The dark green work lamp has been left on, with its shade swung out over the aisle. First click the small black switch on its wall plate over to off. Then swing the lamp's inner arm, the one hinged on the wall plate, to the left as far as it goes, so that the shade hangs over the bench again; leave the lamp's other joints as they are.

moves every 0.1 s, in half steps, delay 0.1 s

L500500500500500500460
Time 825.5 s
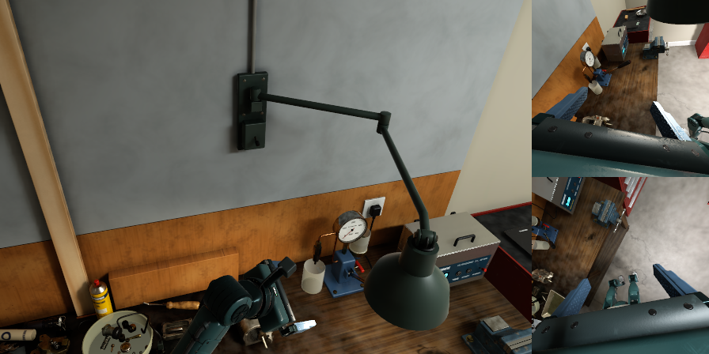C534 R670646344504595530586512450110e685638269 L523665389561556555538541417110e453691326

L493504513505500496460
L484508536514498490460
L475512556520496485460
L469512571524494480460
L470510577526492477460
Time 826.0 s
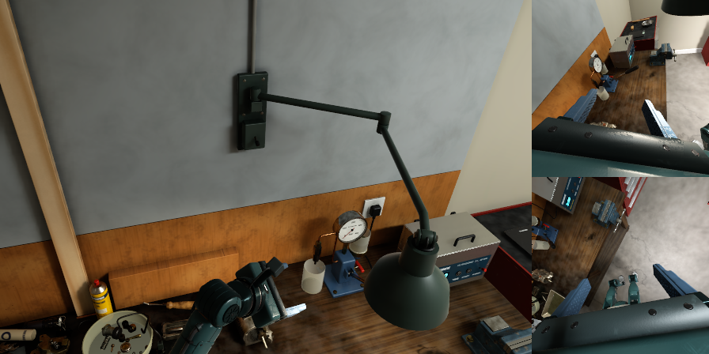C534 R670646344504595530586512450110e685638269 L519666397564545562543546422075e453695322

L471508578527490475460
L474504577526488474460
L477500577523486475460e501524508
L477498577523484475460
L481494575523484475465
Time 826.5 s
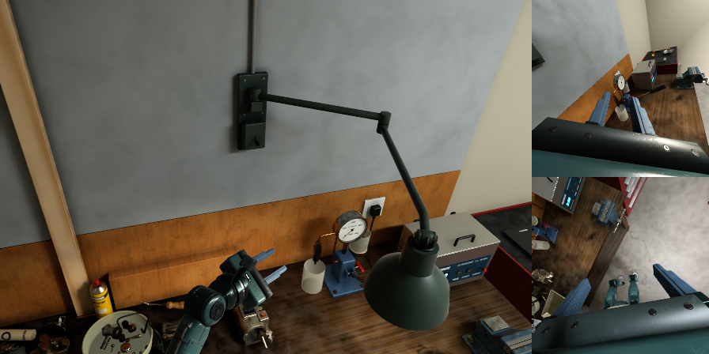C534 R670646344504595530586512450110e685638269 L511668418564514576561551439030e453702319

L482492573522484476500
L483490572520482475500
L486488571520480475500
L486486571519480474500
L487486562516482477500
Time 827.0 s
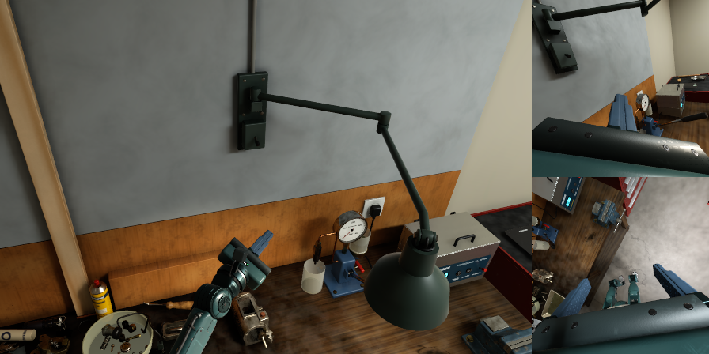C534 R670646344504595530586512450110e685638269 L507665436552488584578546458000e454703326

L488488551514484480500
L491488543513486482500e505430523
L491486547513484482500
L490484559514478480500
L491482565515476479500
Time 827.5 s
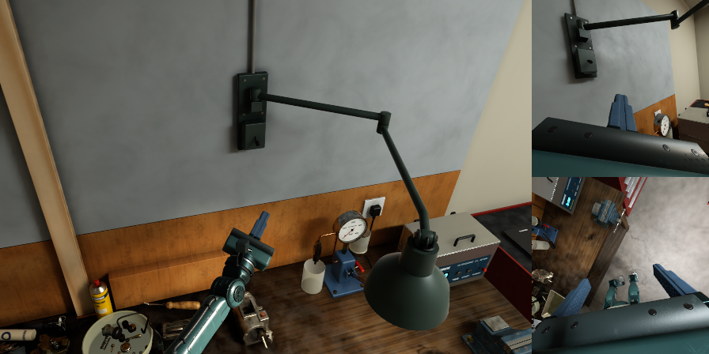C534 R670646344504595530586512450110e685638269 L504661452534466588592533478000e455689334

L493480564518474478500
L493476561518474478500
L496476561518474478500
L497474559517474480500
L501474557517474480500
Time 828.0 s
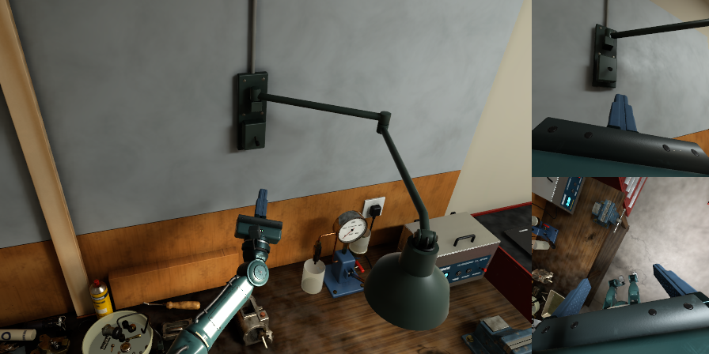C534 R670646344504595530586512450110e685638269 L502656467508450586598517501000e461694355

L501474550514476483500
L503480537511482488500
L501486523507488490500
L500494510503494495500
hold
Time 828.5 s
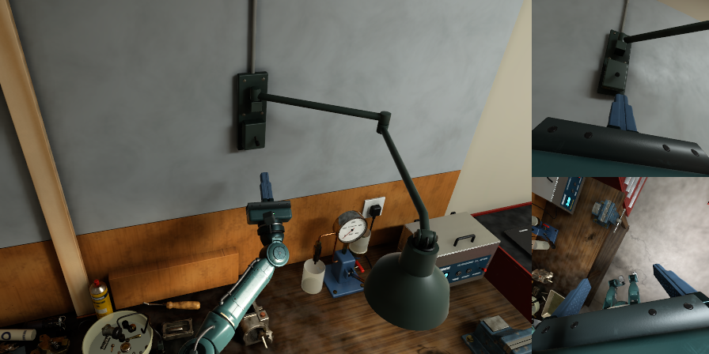C534 R670646344504595530586512450110e685638269 L502651479483442579598502522000e473702373

hold
hold
L493486517
L485474538
L481466548
L481466548
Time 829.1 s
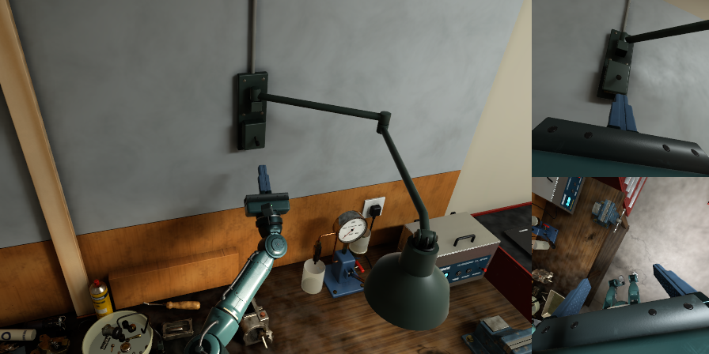C534 R670646344504595530586512450110e685638269 L499647484483441579598502522000e477703376

L483466542
L486468534
L492468521
L496470509
L499470502
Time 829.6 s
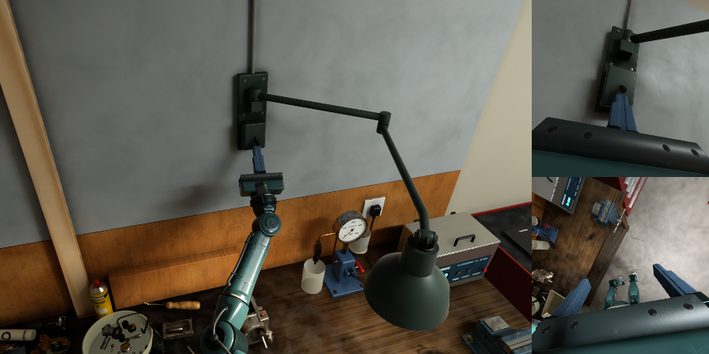C534 R670646344504595530586512450110e685638269 L495639493483441579598502522000e485701383

L500470500502500501500
hold
L500494500
L500498500
hold
L502498497500500500540
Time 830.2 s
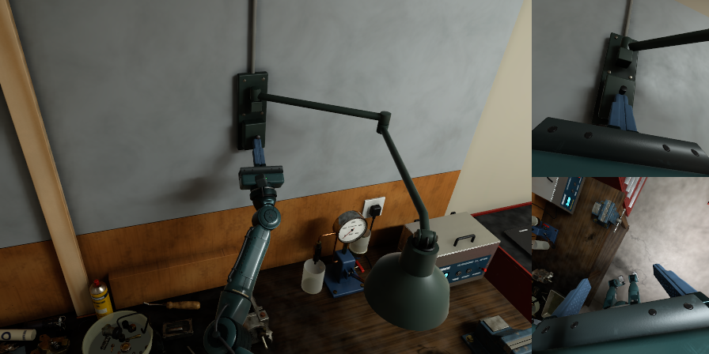C534 R670646344504595530586512450110e685638269 L495635493484441579598502522000e487699385

L512500477500496503540
L524498453500494507540e466496476
L535488454500486517540
L535478471499478526540
L539476491499476529500
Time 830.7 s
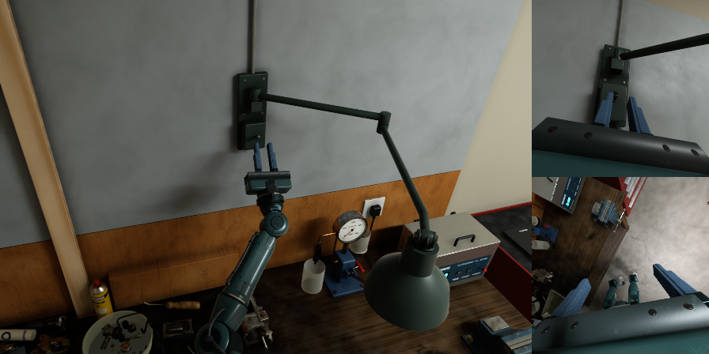C534 R670646344504595530586512450110e685638269 L501633485483440578595510529030e482698381

L536474494501476530500
L536470491501476530500
L536470491501476530500
L536472494501476530500
L535472493501476530500
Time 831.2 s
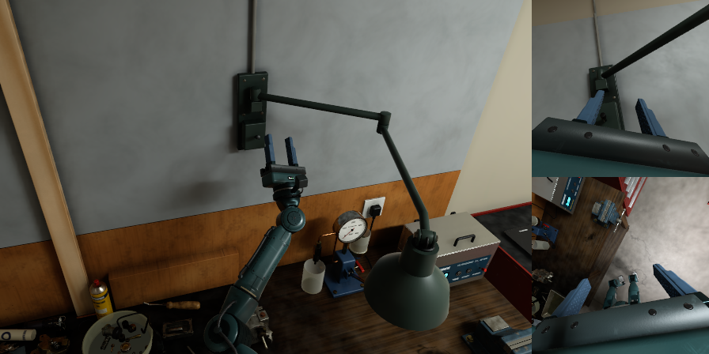C534 R670646344504595530586512450110e685638269 L510625484483436575580535549056e487696385

L536472491501476530500
L536472491501476530500
L537472492499476529500
L536472494499476529500e515480506
L536470494501476530500e517476507
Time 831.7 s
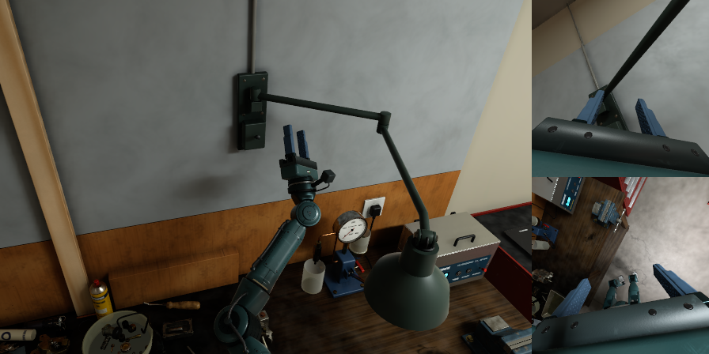C534 R670646344504595530586512450110e685638269 L520618482484432571555554564056e492692388

L533468494501476530500
L532462503500476527500
L528454515500478524500
L517446532500486517500
L503446541500494507478
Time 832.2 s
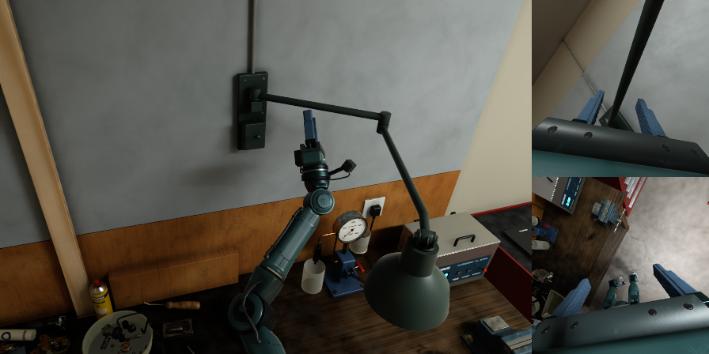C534 R670646344504595530586512450110e685638269 L527609483487429569528564572056e499686391

L495452541500500503500
L494462533
L494480518
L497494508
hold
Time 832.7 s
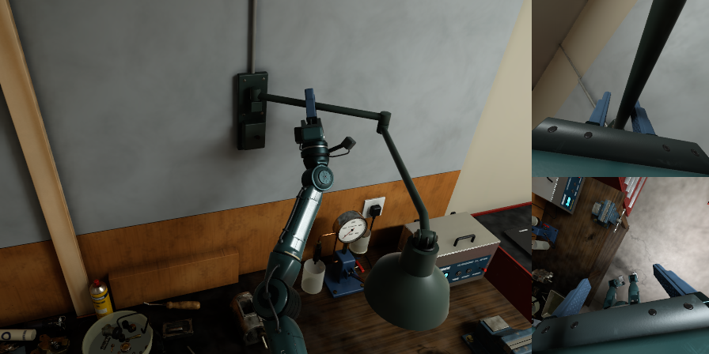C534 R670646344504595530586512450110e685638269 L527599492488428569524565572034e512677394

L500500500500500500480
hold
hold
hold
hold
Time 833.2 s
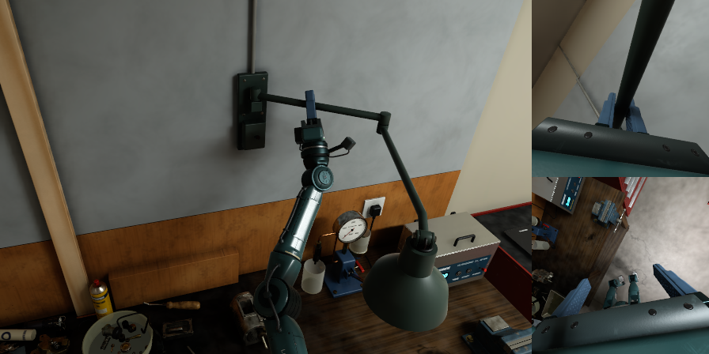C534 R670646345504595530586512450110e685638269 L527600493488429569524565572018e513677394

hold
L497494493500498500496
hold
hold
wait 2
L493494483505506493500
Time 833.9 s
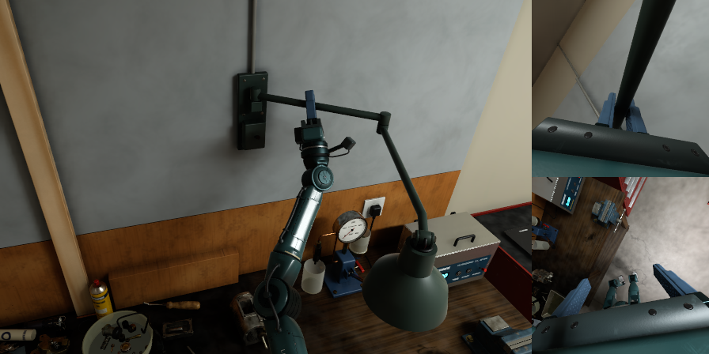C534 R670646345504595530586512450110e685638269 L527600493488429569524566572018e513677394

L488494472509512487500
L482494460513518482500
L478494455514522480500e457520489
L475494455515526479500e457516489
L474494457514526478500
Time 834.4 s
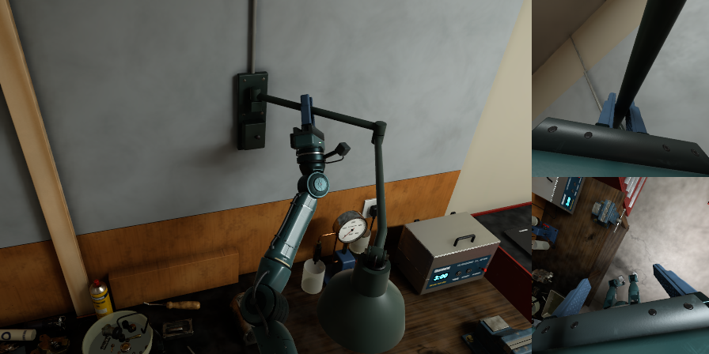C534 R670646345504595530586512450110e685638269 L524599485488424564543554572018e506681393

L472494460514528478500
L470494463512528477500
L467494467512528477500
L466496468510530475500
L465496473510530475500
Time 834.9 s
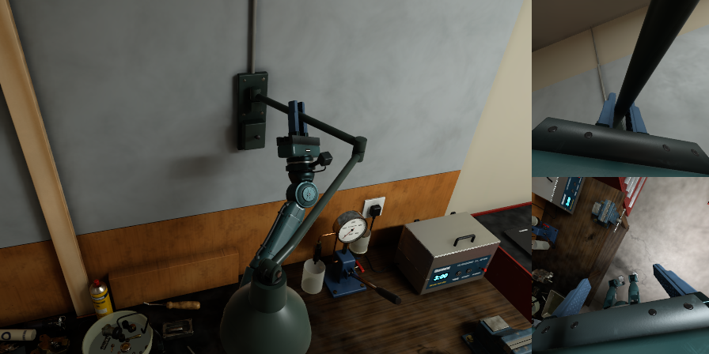C534 R670646345504595530586512450110e685638269 L518599477488420559567537564018e497686390

L464496474510530475500
L465496477507532476507
L462498480507532476505
L463498483507532476500
L463500486505532476500e479506488
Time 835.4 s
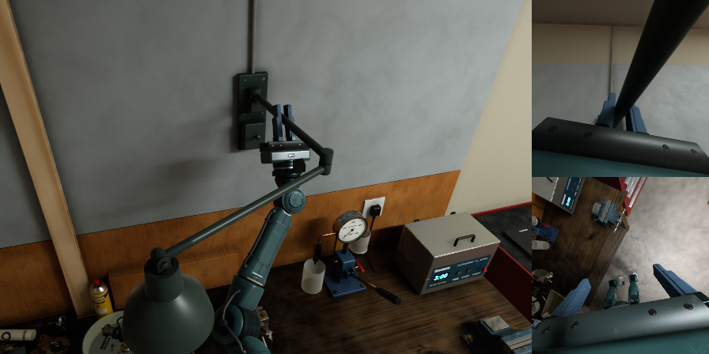C534 R670646345504595530586512450110e685638269 L509598470487417554588515545018e491690387

L463500490505532476500e481502489
L461500492506530477500e484506488
L460500494506532477500e487504493
L461500496505532476500e487506491
L458502500503532475500e489506492
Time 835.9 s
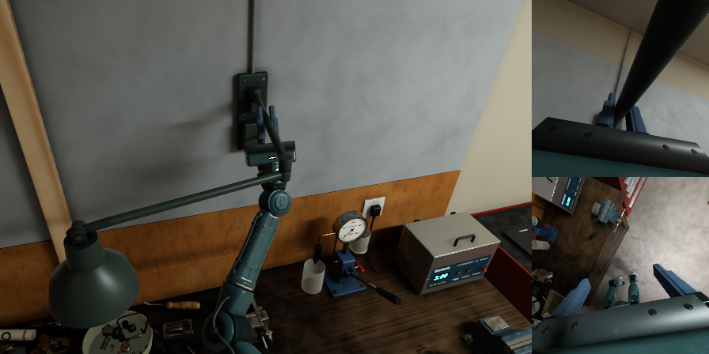C534 R670646344504595530586512450110e685638269 L500598466484416552598494520018e486691384

L459502503504532473500e492502494
L458502504504530473500
L460502508504530473500
L460502511503532475500
L462502512505530476500
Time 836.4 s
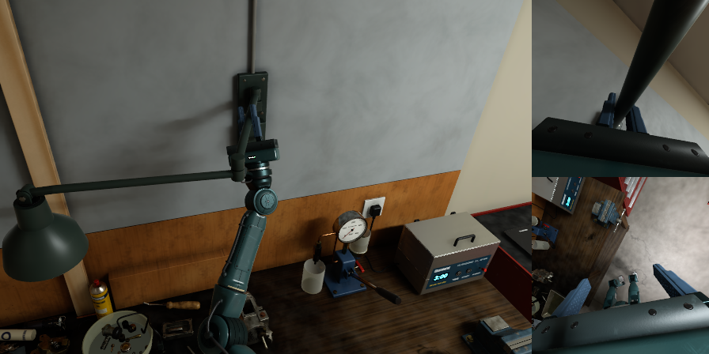C534 R670646344504595530586512450110e685638269 L489598466479418553595471493018e484692383

L466502513504526478500
L471502513502522480500
L479502512502518484500
L485502511502514487500
L489502509503512490500
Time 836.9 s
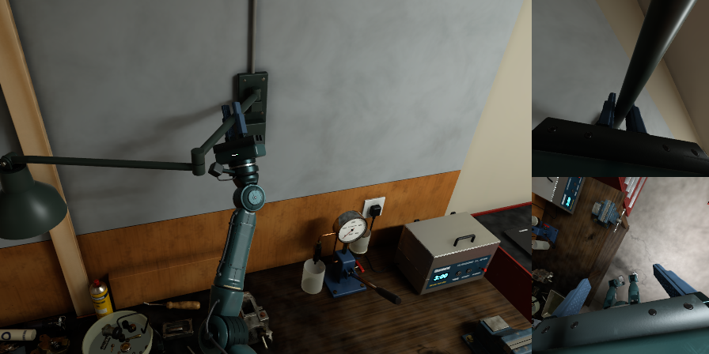C534 R670646344504595530586512450110e685638269 L479598468475420555584453471018e485692383

L490502510501510491500
L493502510502508494500
L494502508502506494500
L498500506501504496500
hold
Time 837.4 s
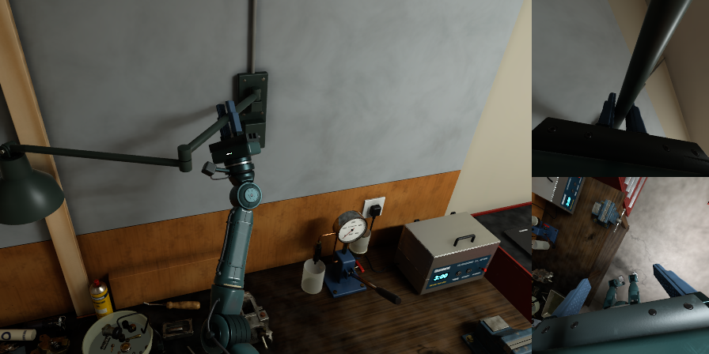C534 R670646344504595530586512450110e685638269 L476598469473421555578448465017e486692384

L504500505
hold
hold
L505500503500502500515
hold
hold
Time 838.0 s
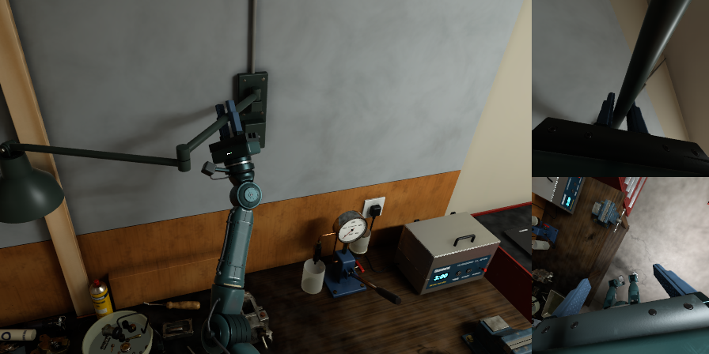C534 R670646344504595530586512450110e685638269 L476598469472422555577447464025e486692384

L500500500
L501504496502500501538
L508524486
L514546470500500500500
L519560457e440528450
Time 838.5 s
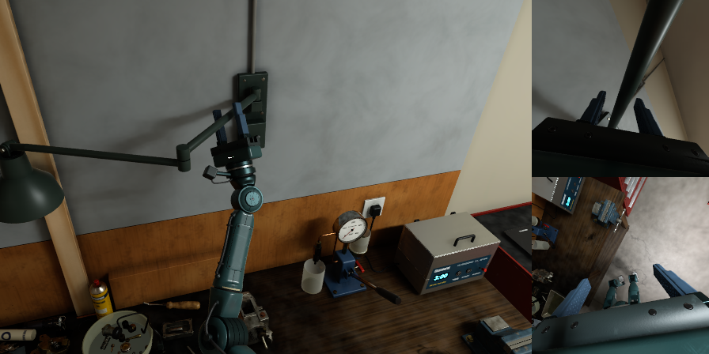C534 R670646344504595530586512450110e685638269 L477600468473421555577448463050e485694383

L520564448e434514438
L524564439498500499500
L526562433
L521552439
L515536454
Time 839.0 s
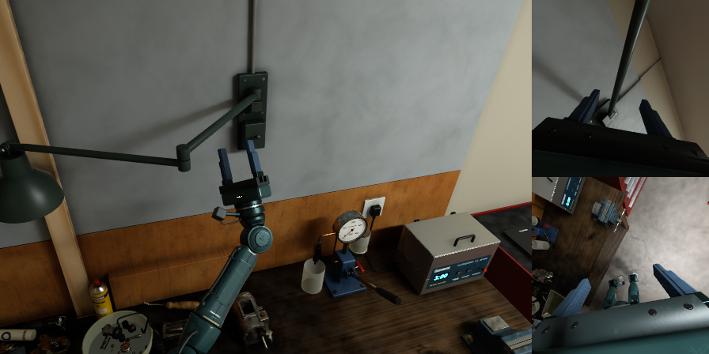C534 R670646344504595530586512450110e685638270 L484617452473421556577448464070e468697366

L507518476
hold
hold
hold
hold
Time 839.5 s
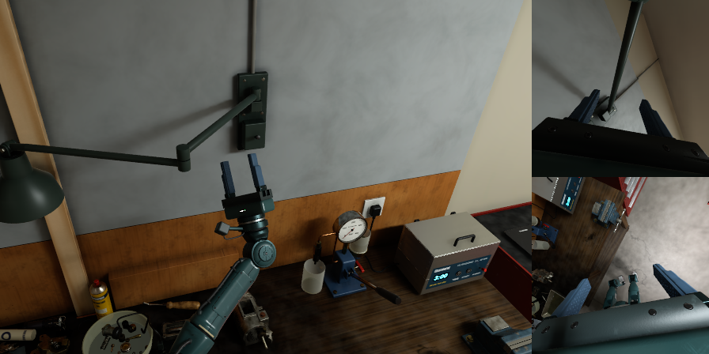C534 R670646344504595530586512450110e685638269 L486621447473421555577448464070e464695360

hold
hold
hold
hold
hold
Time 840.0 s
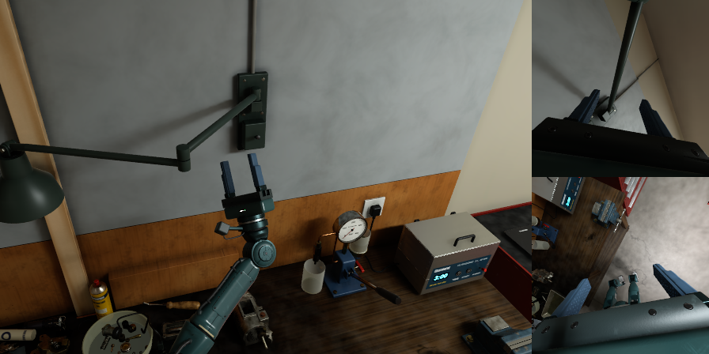C534 R670646344504595530586512450110e685638269 L486621447473421555577448464070e464695360

hold
